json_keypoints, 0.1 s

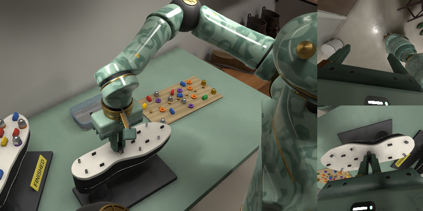R 486 -41 185, 7 -5 -100, 65 76 1, 11. L 202 580 300, 0 0 -100, 0 -100 0, 110. Base. Camera 273 466 787, 16 -74 -66, -97 -23 2
{"right": {"points": [478.2, -35.8, 304.9, 476.4, -53.0, 185.1, 496.4, -29.5, 185.4]}, "left": {"points": [202.0, 580.0, 420.4, 201.9, 514.8, 300.5, 201.8, 644.8, 300.3]}, "base": [0.0, 0.0, 0.000]}

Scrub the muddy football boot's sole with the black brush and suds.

{"right": {"points": [472.3, -47.1, 303.4, 473.5, -60.4, 183.7, 486.5, -45.2, 183.8]}, "left": {"points": [202.0, 579.6, 420.5, 202.0, 514.6, 300.5, 202.0, 644.6, 300.5]}, "base": [-0.1, -0.1, 0.000]}
